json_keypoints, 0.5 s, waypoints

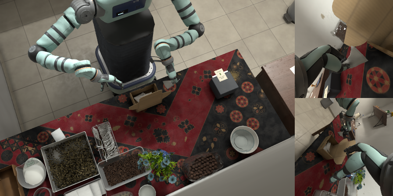R 477 -247 954, 34 0 -94, 25 96 9, 81, tips 13 -10 103, 18 89 104, 3 90 105. L 534 83 858, 27 20 -94, -96 7 -27, 0, tips 13 -32 104, 18 -45 105, 3 -44 105. Base. Camera 1036 -356 2318, -30 17 -94, 41 91 4
{"right": {"points": [436.0, -247.2, 1066.3, 464.2, -295.9, 949.0, 489.8, -199.0, 958.1], "thumb": [12.7, -10.4, 103.3], "index": [17.8, 89.0, 104.3], "middle": [3.4, 89.7, 105.3]}, "left": {"points": [500.7, 59.6, 970.6, 524.1, 83.9, 855.0, 543.3, 82.6, 860.3], "thumb": [12.7, -32.0, 103.7], "index": [17.7, -44.6, 105.0], "middle": [3.1, -43.5, 104.8]}, "base": [0.0, 0.0, 0.000]}

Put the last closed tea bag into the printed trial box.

{"right": {"points": [436.1, -247.6, 1066.0, 464.0, -296.2, 948.6, 489.9, -199.5, 957.8], "thumb": [12.6, -10.3, 103.3], "middle": [3.4, 89.6, 105.3]}, "left": {"points": [494.5, -63.8, 965.5, 517.5, -39.4, 849.9, 537.6, -40.8, 855.4], "thumb": [12.7, -34.0, 102.7], "index": [17.7, -41.4, 104.1], "middle": [4.0, -41.3, 104.0]}, "base": [0.2, -0.6, 0.000]}
